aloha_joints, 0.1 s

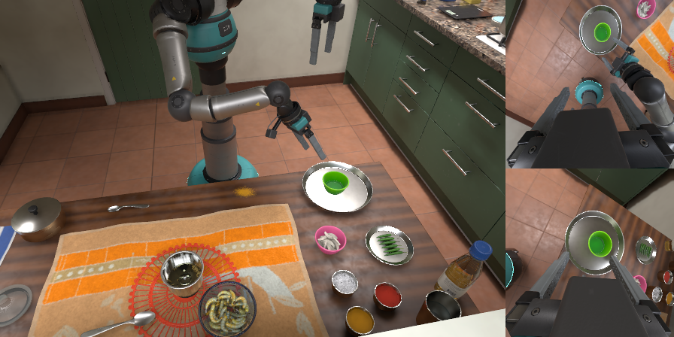R joints 38 36 -39 95 48 -73 -29, 519 -140 139, 45 27 -85, 84 -47 29, 80. L joints 114 1 -98 56 114 -98 55, 460 -47 399, 0 0 -100, 0 -100 0, 80. Torso joints 271. Camera 828 -889 815, -42 59 -69, 82 58 -1
[1.995, 0.015, -1.705, 0.975, 1.994, -1.706, 0.961, 1.00, 0.672, 0.634, -0.686, 1.667, 0.846, -1.276, -0.509, 1.00, 0.271]

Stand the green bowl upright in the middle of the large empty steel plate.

[1.995, 0.015, -1.705, 0.975, 1.993, -1.706, 0.961, 1.00, 0.671, 0.643, -0.680, 1.681, 0.855, -1.283, -0.505, 1.00, 0.271]
